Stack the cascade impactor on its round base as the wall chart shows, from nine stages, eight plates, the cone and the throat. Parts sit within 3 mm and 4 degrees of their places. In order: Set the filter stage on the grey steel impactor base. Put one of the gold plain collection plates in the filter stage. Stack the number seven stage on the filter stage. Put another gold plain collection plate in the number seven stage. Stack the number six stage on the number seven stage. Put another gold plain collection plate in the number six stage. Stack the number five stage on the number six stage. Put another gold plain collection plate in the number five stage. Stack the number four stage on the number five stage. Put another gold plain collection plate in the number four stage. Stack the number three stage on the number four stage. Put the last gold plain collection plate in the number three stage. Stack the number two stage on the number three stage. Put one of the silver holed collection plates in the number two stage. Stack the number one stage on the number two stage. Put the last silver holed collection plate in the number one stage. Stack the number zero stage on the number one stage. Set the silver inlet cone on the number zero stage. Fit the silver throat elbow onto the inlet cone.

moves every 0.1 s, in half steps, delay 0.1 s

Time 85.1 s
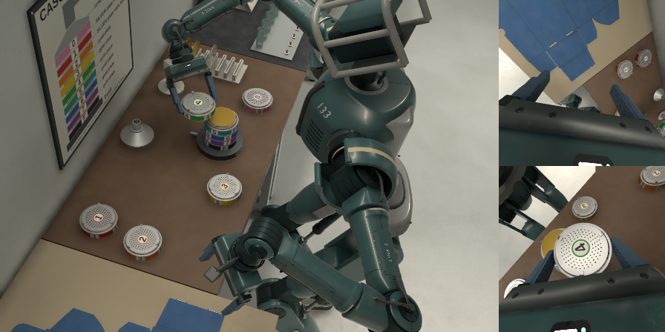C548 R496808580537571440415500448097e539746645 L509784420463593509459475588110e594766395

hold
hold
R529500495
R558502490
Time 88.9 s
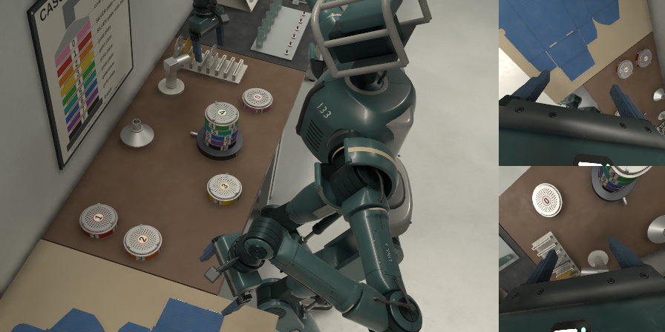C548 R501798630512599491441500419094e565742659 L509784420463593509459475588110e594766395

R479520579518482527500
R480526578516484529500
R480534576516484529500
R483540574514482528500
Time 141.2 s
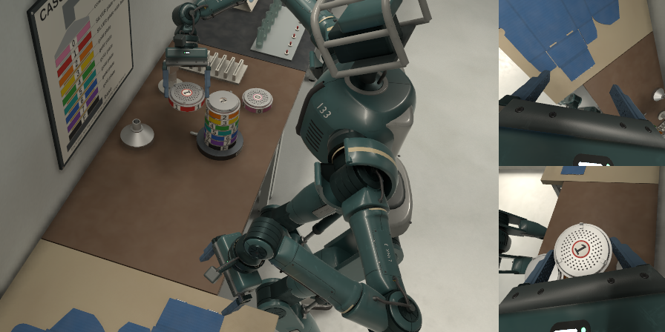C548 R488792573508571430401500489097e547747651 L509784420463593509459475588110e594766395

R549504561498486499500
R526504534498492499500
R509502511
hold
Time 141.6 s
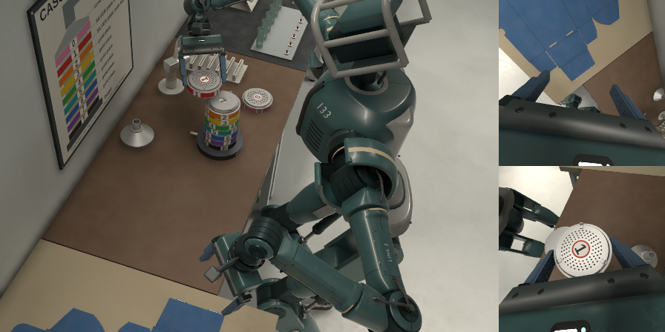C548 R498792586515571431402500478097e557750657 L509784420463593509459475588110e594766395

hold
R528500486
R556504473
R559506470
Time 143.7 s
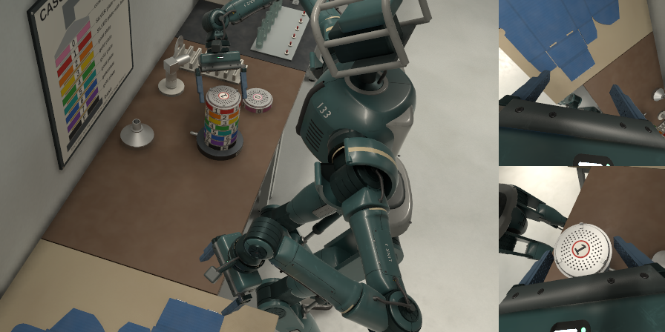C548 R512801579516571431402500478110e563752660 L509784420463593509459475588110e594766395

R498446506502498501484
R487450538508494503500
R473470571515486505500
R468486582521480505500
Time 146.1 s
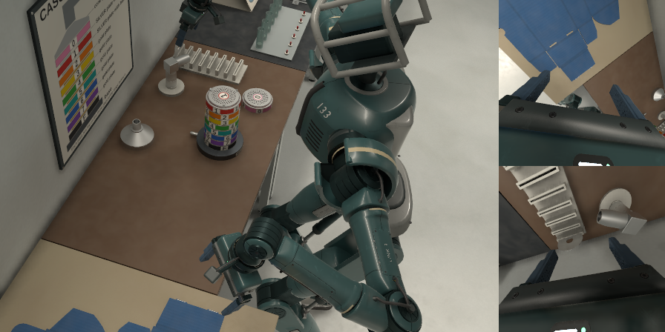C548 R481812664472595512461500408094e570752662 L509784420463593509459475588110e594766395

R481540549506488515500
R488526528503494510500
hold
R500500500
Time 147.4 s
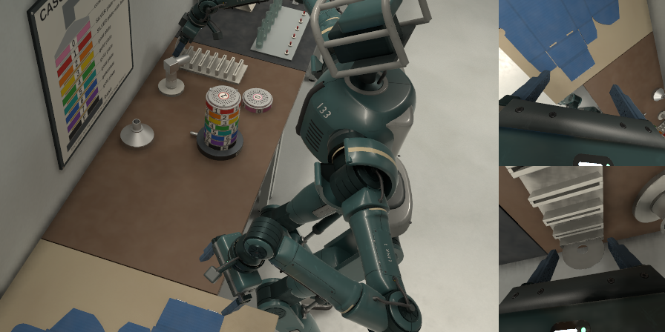C548 R477833676462592513468500405090e568758661 L509784420463593509459475588110e594766395

hold
hold
R502498501500500500482
R500500500
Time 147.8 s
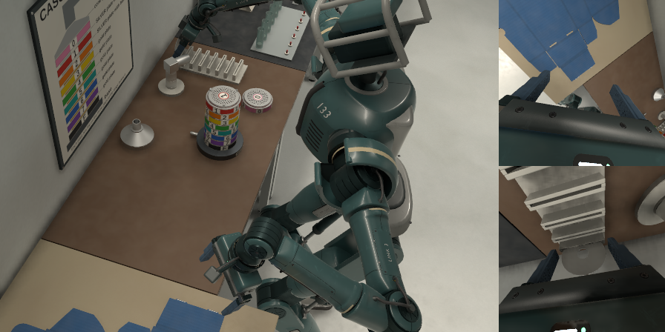C548 R477835676462592513468500405090e567758661 L509784420463593509459475588110e594766395

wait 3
R500502500500500500493
R500502500500500500504
hold
hold
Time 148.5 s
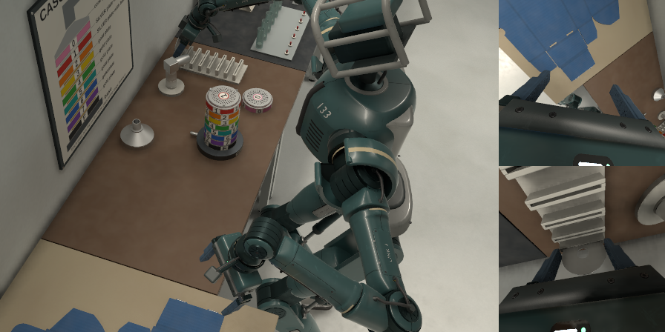C548 R477834676462592513468500405078e567758661 L509784420463593509459475588110e594766395

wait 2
R500488500
R500474500
R500452500
R501434498501500498500
R505424487497506490500
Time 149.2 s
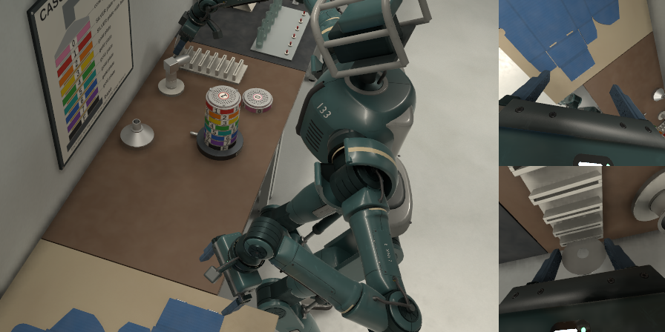C548 R477829676462592513468500405078e569757661 L509784420463593509459475588110e594766395

R510424472493514483500e493474495
R513436462491518478500
R516448461490520473500
R516460459488522473500
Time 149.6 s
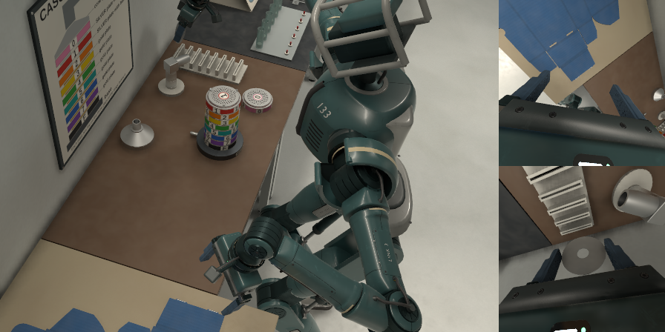C548 R479814671473596511460500408078e568753661 L509784420463593509459475588110e594766395

R517462457486522474500
R518464453484522473500
R519468451484522473500
R517470451483522475500
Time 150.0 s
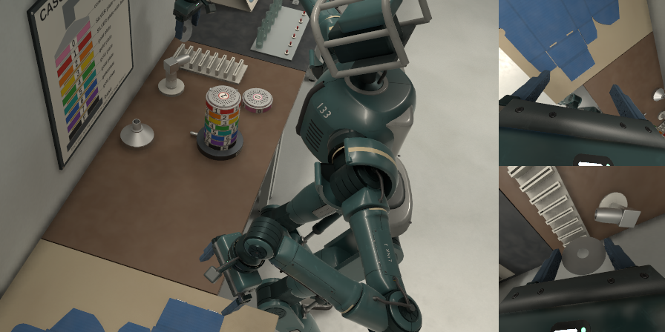C548 R482806663491599505447500415078e561749658 L509784420463593509459475588110e594766395

R518472449483522477500
R520474450480522478500
R520476448480522478500
R518478447480522478500
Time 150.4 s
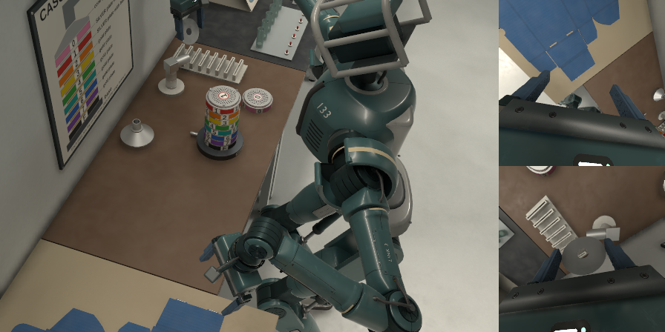C548 R487799650511599490432500426078e556746656 L509784420463593509459475588110e594766395

R518480447477522480500
R520480448477522481500
R521480446477522481500e496496499
R519482445474522483500
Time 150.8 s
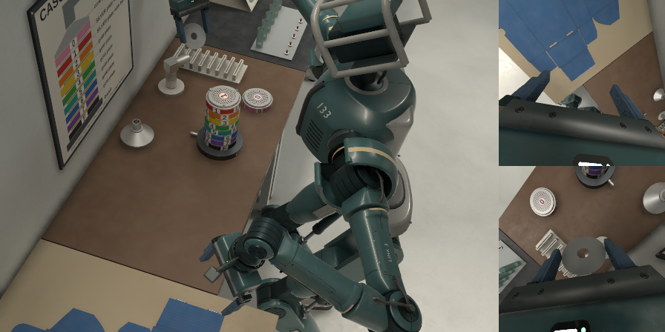C548 R491794639522593472421500439078e553746655 L509784420463593509459475588110e594766395

R519484445474522483500
R521486446474522485500
R521486446473522486500
R519488445472522488500
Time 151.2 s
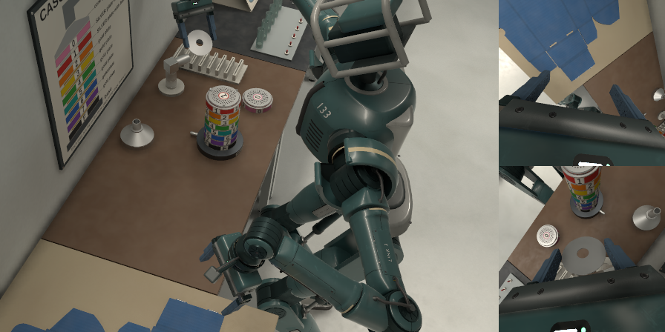C548 R495790627527583451412500452078e555747655 L509784420463593509459475588110e594766395

R519490445472522488500
R519490445472522488500
R518492447472522490500
R518494447471522492500
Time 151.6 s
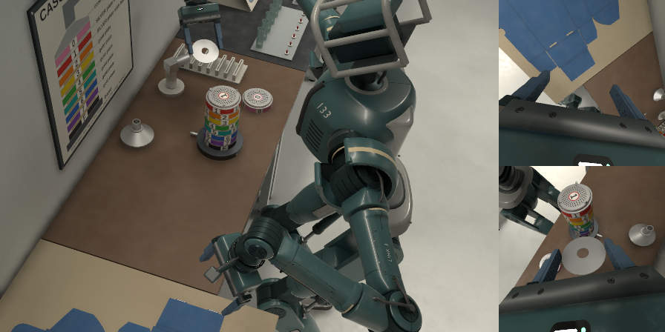C548 R499788615523569431405500468078e560750658 L509784420463593509459475588110e594766395

R521496446471522492500
R521496446470522494500
R521498446472522495500
R520502448476518496500
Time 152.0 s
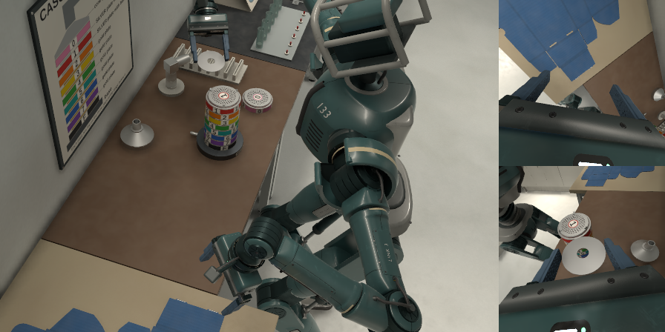C548 R503787603514551415401500484078e569754661 L509784420463593509459475588110e594766395

R518504453484512499500
R510504472492506499500
R503502491
hold
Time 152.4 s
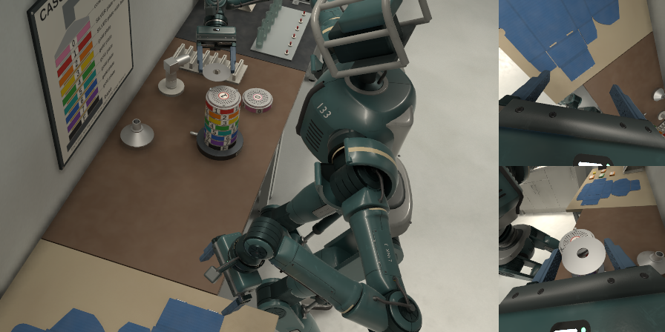C548 R506788594506540408400500494078e575757663 L509784420463593509459475588110e594766395

R500500500
R502500494
R511502468
R522504442502500501500
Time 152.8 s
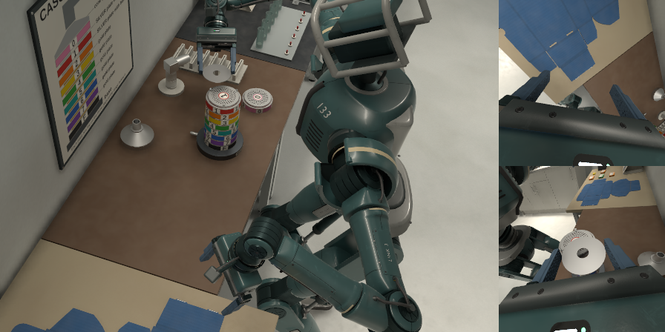C548 R507788592506540408400500494078e575757663 L509784420463593509459475588110e594766395

R526508437
R520512448502500501500e496494499
R514516465
R507518479
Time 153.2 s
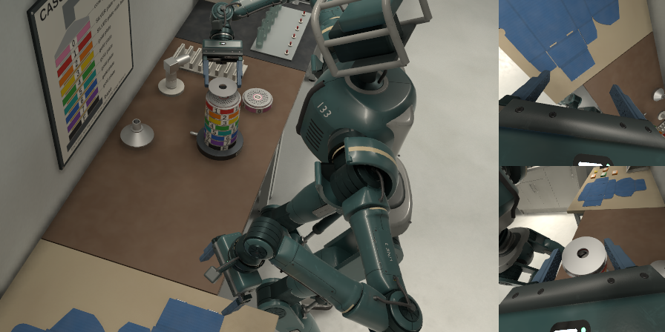C548 R511790580506541409400500493078e574757663 L509784420463593509459475588110e594766395

R503518492
R501516498
R499514502
R499510502
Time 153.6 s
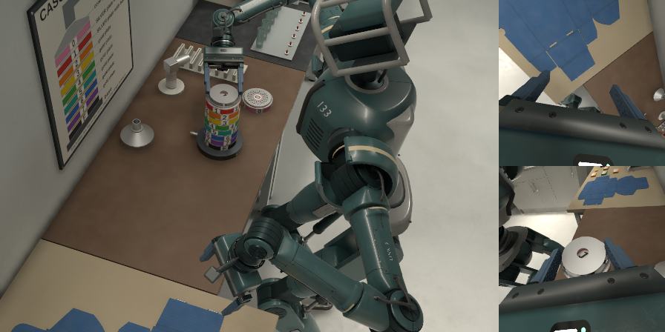C548 R512794578506541409400500493078e573757662 L509784420463593509459475588110e595765395

hold
hold
R500502500500500500516
hold
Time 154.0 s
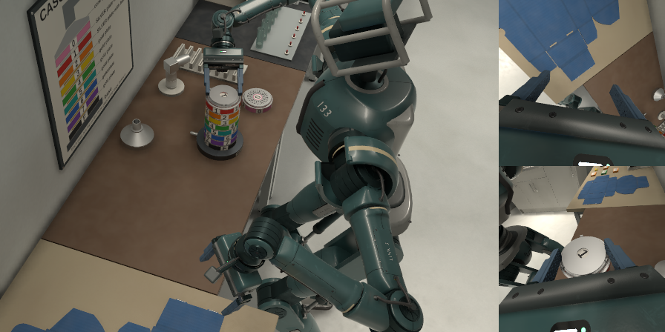C548 R512795578506541409400500493078e573757662 L509784420463593509459475588110e595765395

hold
hold
hold
hold
R500484500
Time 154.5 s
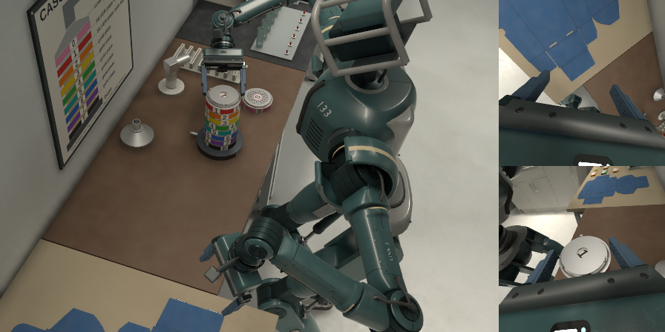C548 R512795578506541409400500493094e573757662 L509784420463593509459475588110e595765395

R503468503502500501516
R516460527508494501500
R532466553514486503500
R543488572520480503500
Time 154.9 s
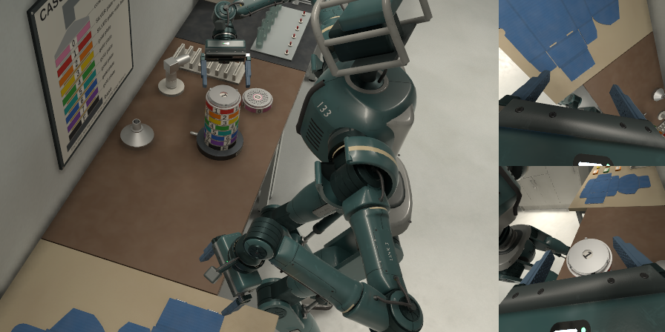C548 R514788582509545411400500490110e576756663 L509784420463593509459475588110e595765395

R549514578524476504500
R549538578526474505500
R548552576527474507500
R543564572526472509500
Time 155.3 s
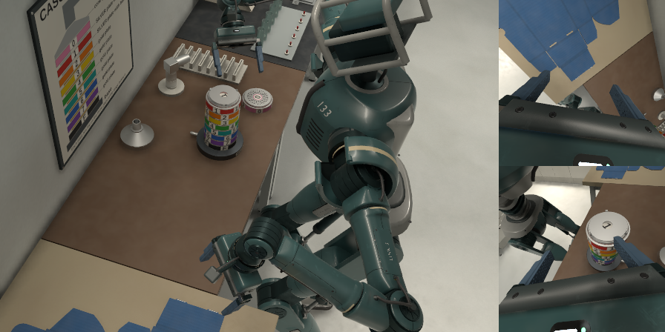C548 R524792599521560423404500474110e583756664 L509784420463593509459475588110e595765395

R540572567526472509500e519512500
R537580559526474511500e519512500
R535584552525474513500e517508500
R532588549525472513500e513504500
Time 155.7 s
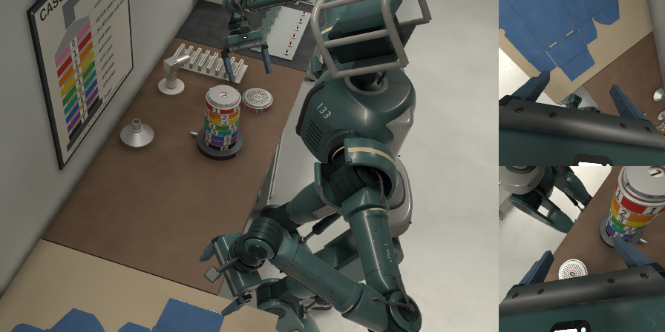C548 R533808612529575441411499455110e588758664 L509784420463592509459475588110e594766395

R527590543523474512500e511504499
R521580532519480513500e507504498
R515564524514486509500e504502499
R510538514507492505500e501502498
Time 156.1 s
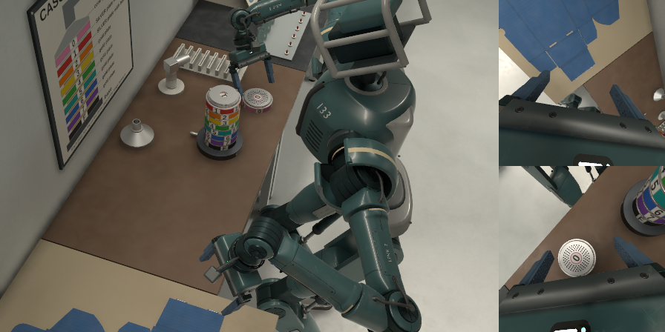C548 R538825620531585457419500441110e591759664 L509784420463593509459475588110e594766395

Re500500500
hold
hold
R506518515
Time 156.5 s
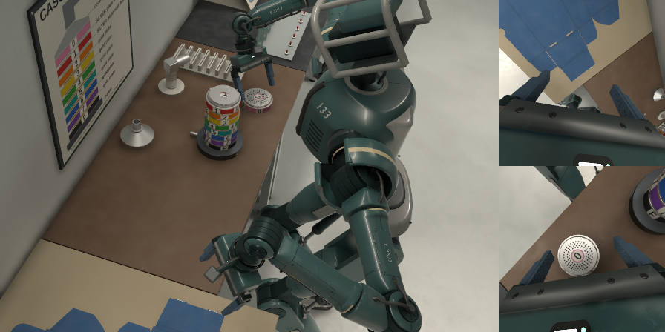C548 R539829622531587461421500438110e591759664 L509784420463593509459475588110e594766395

R511540529
R510554525
R503556510
R502544501503500499500
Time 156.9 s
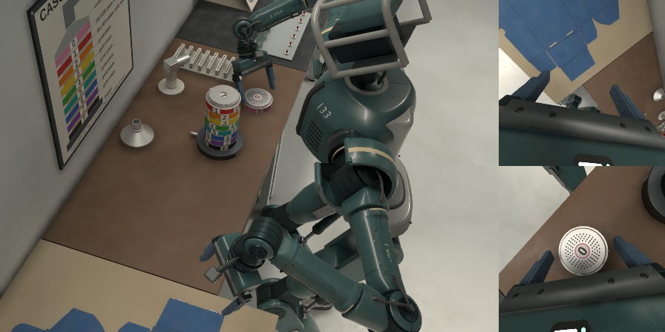C548 R541838626531586460421500439110e591759664 L509784420463593509459475588110e594766395

R500526500
R500512500
hold
hold
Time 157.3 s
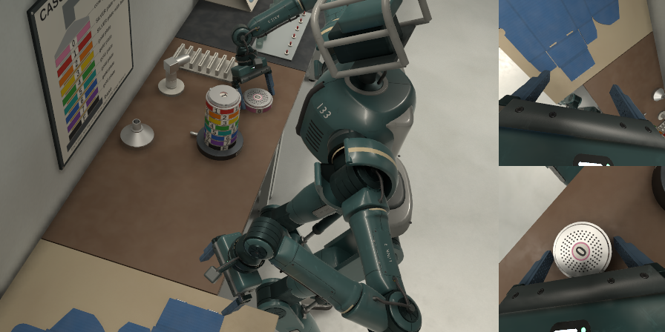C548 R541843626531587461421501439110e588760664 L509784420463593509459475588110e594766395

R500500500500500500478
hold
hold
hold
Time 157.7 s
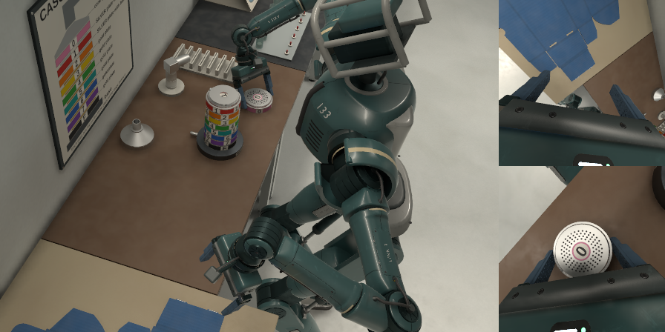C548 R541843626531587461421501439097e588760664 L509784420463593509459475588110e594766395

hold
hold
R500488500
R500472500
R497448497
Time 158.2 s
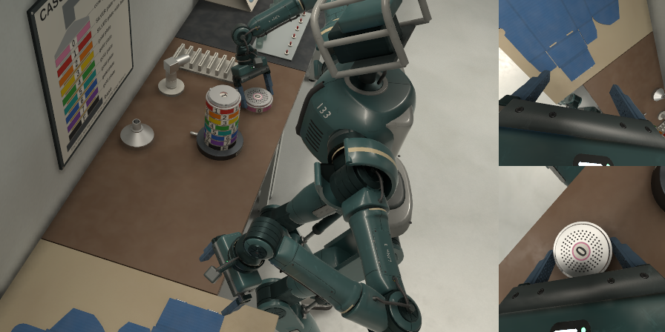C548 R541842626531587461421501439097e588760664 L509784420463593509459475588110e594766395

R493424491
R488408485
R484402480
R478404471
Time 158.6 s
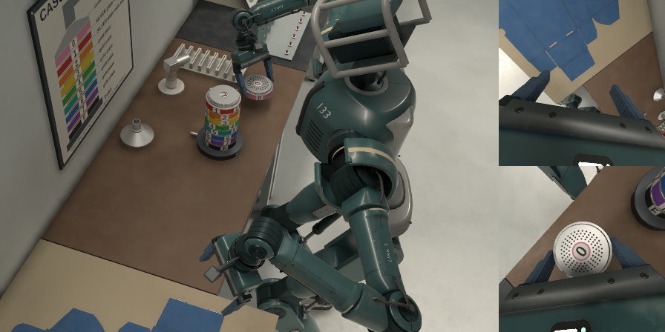C548 R539825624531587462421501439097e592759664 L509784420463593509459475588110e594766395

R473406463
R466410457
R464416452
R459422446
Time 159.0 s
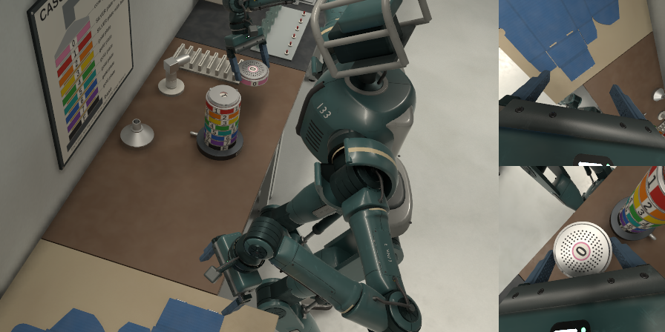C548 R533805616531587462421501439097e587758664 L509784420463593509459475588110e594766395

R455428440e429480490
R449438434e422474486
R446450430e420472481
R449470438
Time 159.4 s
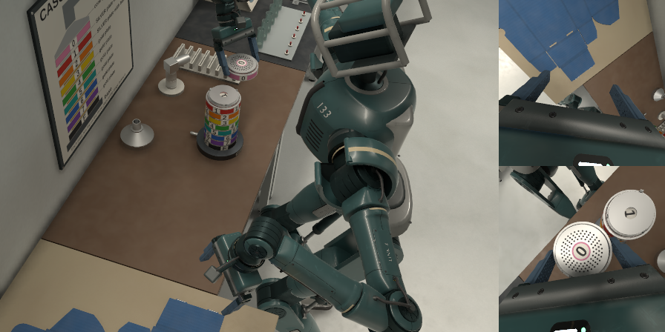C548 R523791603531587462421501439097e572754662 L509784420463593509459475588110e594766395

R461486448
R478496471
R493500491
hold
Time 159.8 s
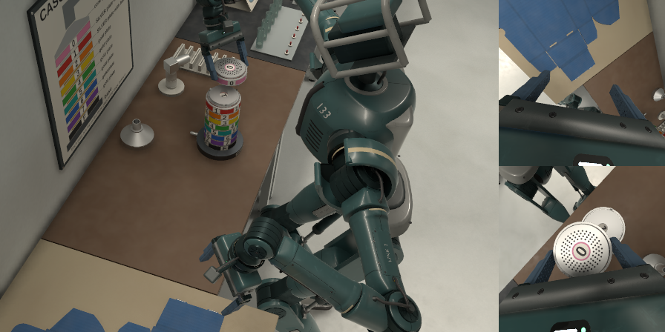C548 R516788594531587461421501439097e559750658 L509784420463593509459475588110e594766395

R500500500
R500500494
R494500468
R487502445
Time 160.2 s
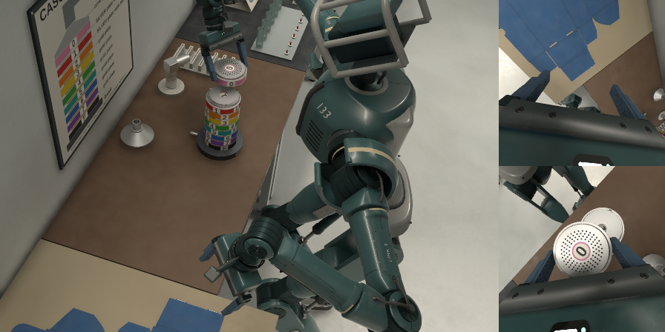C548 R515788593531587461421501439097e559751658 L509784420463593509459475588110e594766395

R487506439
R489510447
R493516464
R496518482e491496495
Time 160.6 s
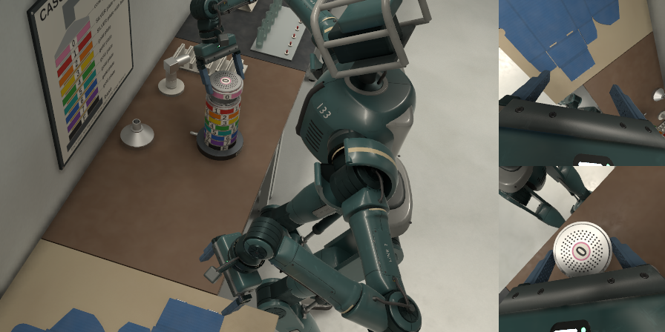C548 R513790580531587462421501439097e550750653 L509784420463593509459475588110e594766395

R498520493
R499520497
R500520500
R500514500
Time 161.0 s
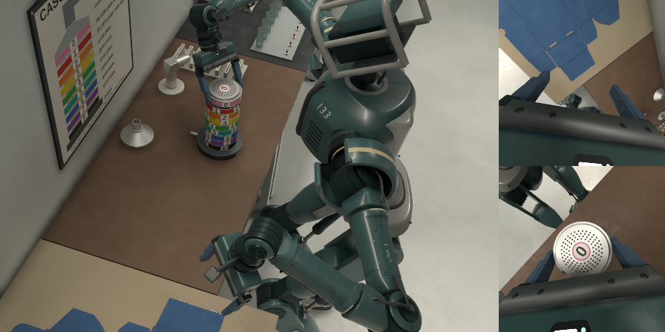C548 R512795579531587461421501439097e548750652 L509784420463593509459475588110e594766395

R500508500
hold
hold
R500498500
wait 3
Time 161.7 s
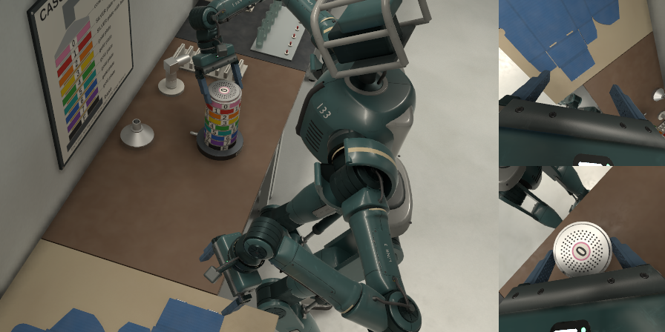C548 R512796579531587461421501439097e548751652 L509784420463593509459475588110e594766395

R500500500500500500513
hold
hold
hold
hold
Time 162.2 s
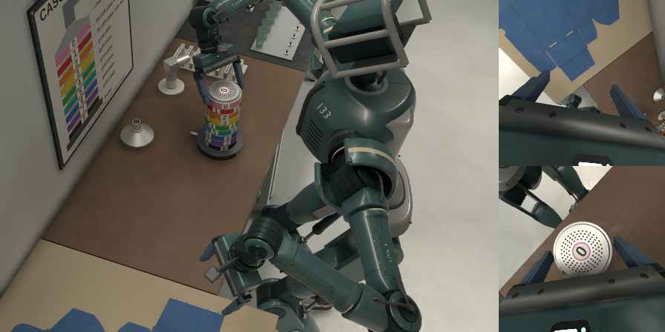C548 R512796579531587461421501439110e548751652 L509784420463593509459475588110e594766395

hold
R500472500
R497444501500502500500
R481432500500512500500
R465438498500524500500
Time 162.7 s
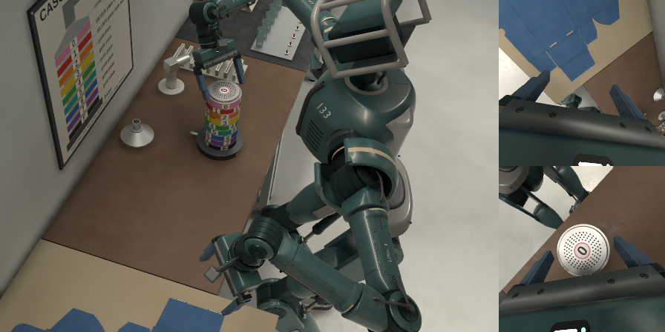C548 R512790579531587461421501439110e548749652 L509784420463593509459475588110e594766395

R450456498500532500500
R443478499500536500500
R439496500500536500500e492490493
R439508500500536500500
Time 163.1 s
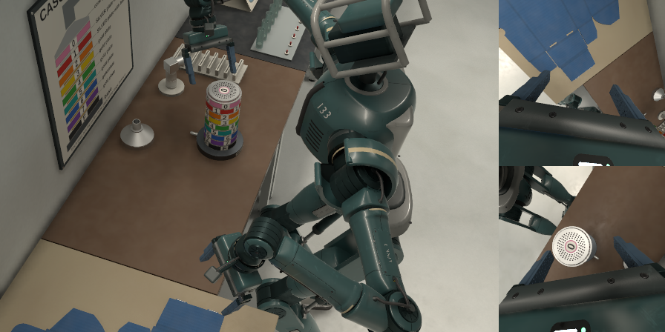C548 R502780579522587455409501458110e547746651 L509784420463593509459475588110e594766395

R441514499499538502500
R443520499499538502500
R445526500500536500500
R446530498500536500500
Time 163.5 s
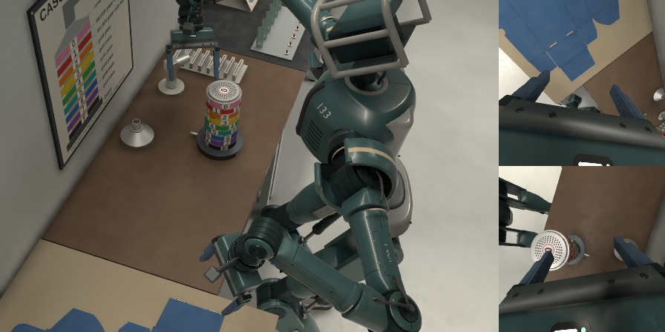C548 R491782579510587452402500481110e545746649 L509784420463593509459475588110e594766395

R449534499499536502500
R451534500499538502500
R453538501500538500500
R455540501500536500500e493504495
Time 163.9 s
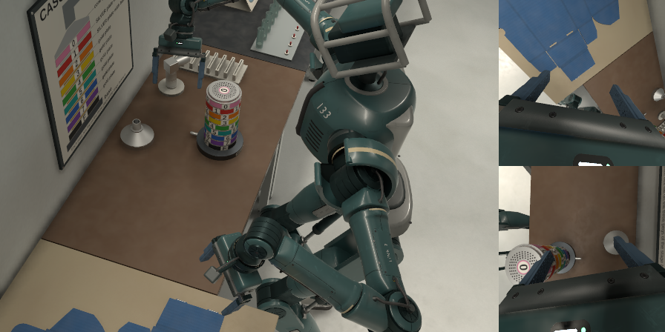C548 R478790579494587451401500512110e543748648 L509784420463593509459475588110e594766395

R458542500499536502500e493504495
R460542501499536502500e490502492
R461546501500536500500e490504492
R461546501500538500500e488508492
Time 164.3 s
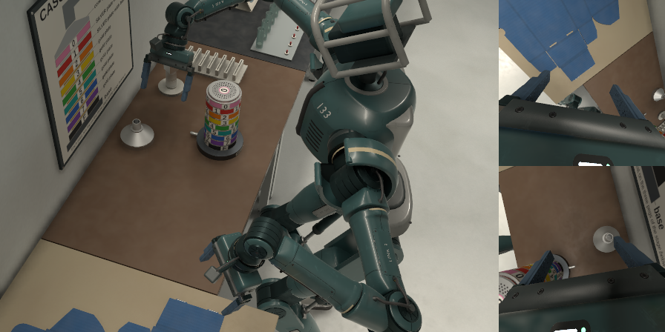C548 R469799579481587454408500538110e541749647 L509784420463593509459475588110e594766395

R466548501500538500500
R468550502500536500500
R470550502499536502500
R472552501499536502500
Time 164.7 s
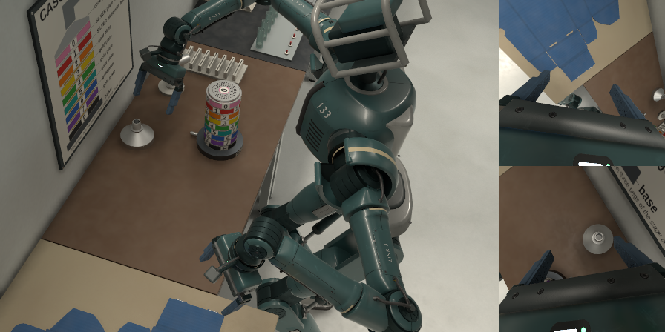C548 R461810579469587461422500562110e538751644 L509784420463593509459475588110e594766395

R475550500500530500500
R478546501500522500500
R487528502
hold
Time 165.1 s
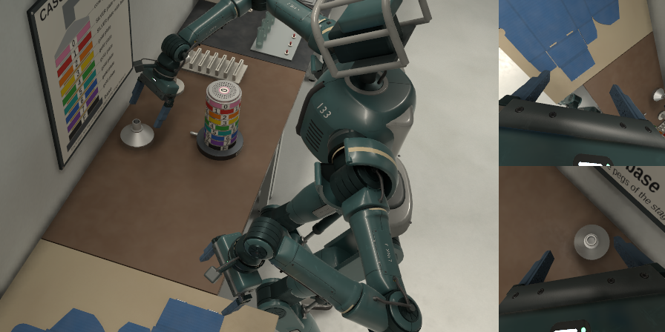C548 R455821580461587469438500578110e534753641 L509784420463593509459475588110e594766395

R500500500500500500500
hold
R497506501
R482534502
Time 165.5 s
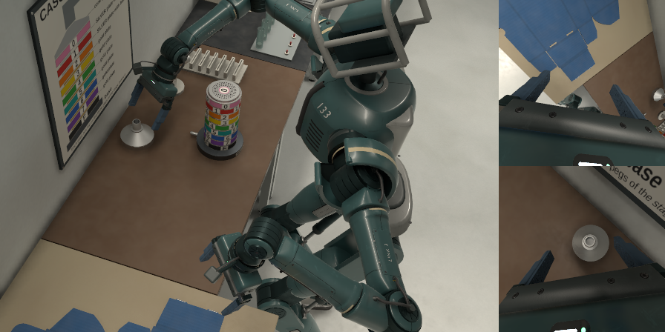C548 R455822580460587469439500579110e533754641 L509784420463593509459475588110e594766395

R465566503501500498500
R472588503e472540469
R487590502e483540477
R497564501e492526487
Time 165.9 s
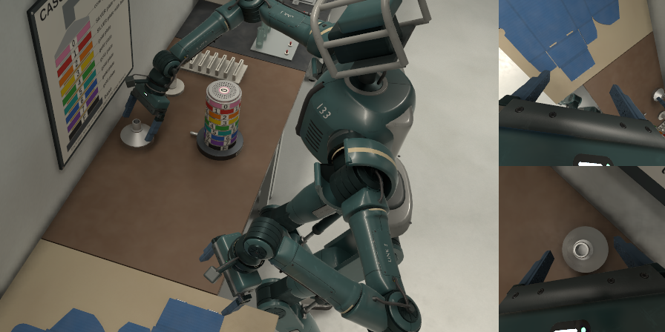C548 R450837581462587470438500579110e529760636 L509784420463593509459475588110e594766395

R500532500e494514492
R500512500
hold
hold
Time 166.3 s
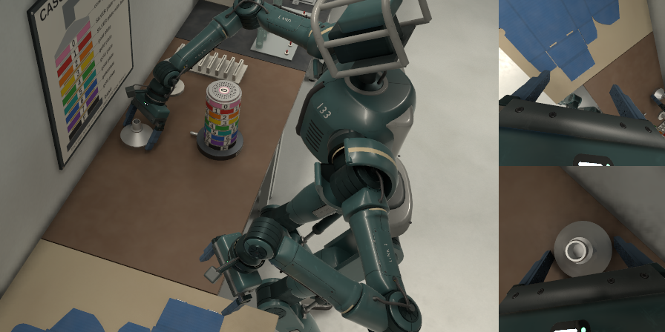C548 R449843581461587470438500579110e528764634 L509784420463593509459475588110e594766395

R500498500500500500478
R500500500
hold
hold
